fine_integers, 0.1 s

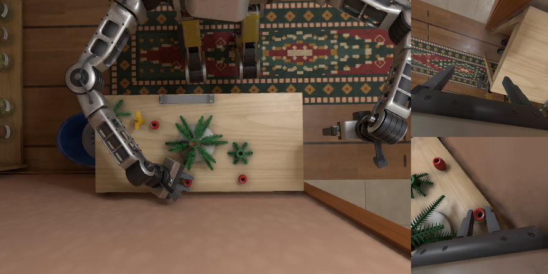R 606 -156 818, 28 52 -81, 88 -48 0, 26. L 476 318 923, 0 0 -100, 0 -100 0, 110. Camera 478 -62 1836, -1 -2 -100, 7 100 -3
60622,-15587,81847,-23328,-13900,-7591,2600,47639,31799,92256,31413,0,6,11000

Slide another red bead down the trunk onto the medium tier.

60515,-15678,82547,-23330,-13896,-7593,0,47638,31801,92255,31408,-5,5,11000
